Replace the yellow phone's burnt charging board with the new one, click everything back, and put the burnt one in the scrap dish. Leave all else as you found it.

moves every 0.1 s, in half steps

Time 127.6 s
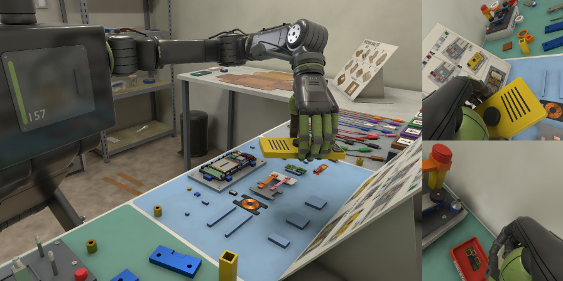C523 R473569233499600503589502455000t517540605i519552608m507544566r490542559l479540553e385519278 L547561391498600501498499600067t515493624i521410625m504410625r488410621l473415609e515525479

R424470565m500500502r500500501l500500501
R420488570r500500501
R419498571
R419500571
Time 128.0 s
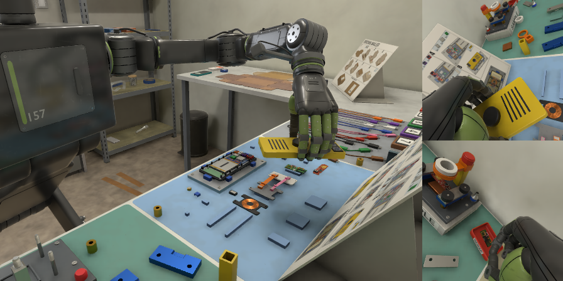C523 R457565247499600503589502455000t518540605i520552608m507544568r490542560l478540554e363520281 L547561391498600501498499600067t515493624i521410625m504410625r488410621l473415609e515525479

R421498572
R423498576
R437498584502492501500
R458496591502482501500e449520529
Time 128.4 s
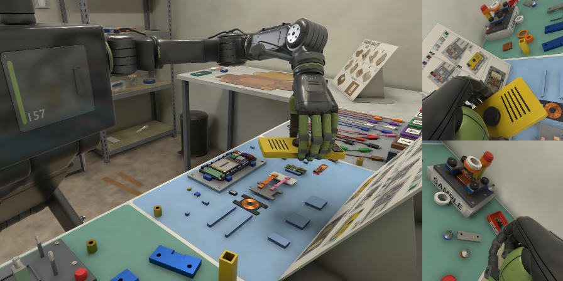C523 R441565263500600503590502456000t518540605i520552608m507544568r490542560l478540554e345525288 L547561391498600501498499600067t515493624i521410625m504410625r488410621l473415609e516525479

R497496592502472501500e482510511
R531494584500466500500
R558492572500462500500
R569494561500462500500
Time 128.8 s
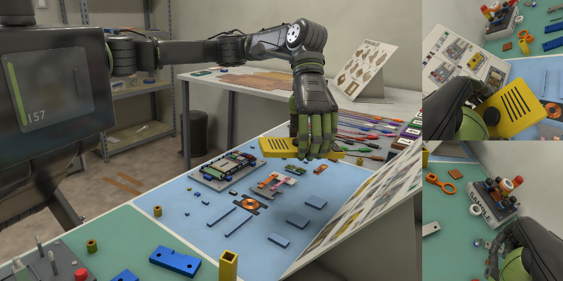C523 R446564281499600502598501479000t518540605i520552608m507544568r490542560l478540554e347525287 L547561391498600501498499600067t515493624i521410625m504410625r488410621l473415609e516525479

R571494558501462498500
R571494558501462498500e571468476
R570494560501462498500e574466477
R571490558499464497500e579470482
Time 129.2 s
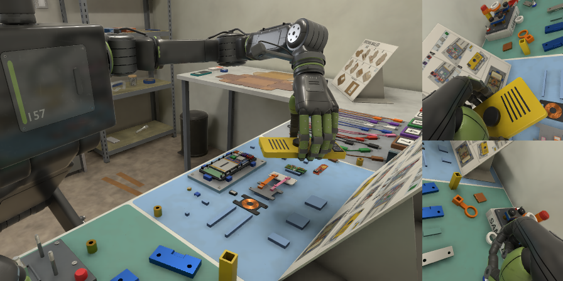C523 R461563293499600502600501507000t518540605i520552608m507544568r490542560l478540554e363519281 L547561391498600501498499600067t515493624i521410625m504410625r488410621l473415609e516525479

R568494559498464499500e586478486
R571492558499464497500e590478491
R571492558501464498500
R569492557501462498500
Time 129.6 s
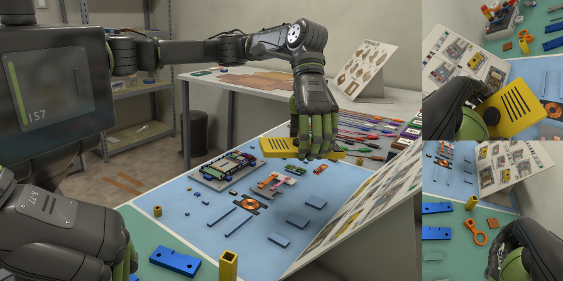C523 R477562305499600501594501534000t518540605i520552608m507544568r490542560l478540554e381514279 L547561391498600501498499600067t515493624i521410625m504410625r488410621l473415609e516525479

R568494559499462497500
R569494557499464497500
R569492557499464497500t500499500
R564492554498466499500e590498523
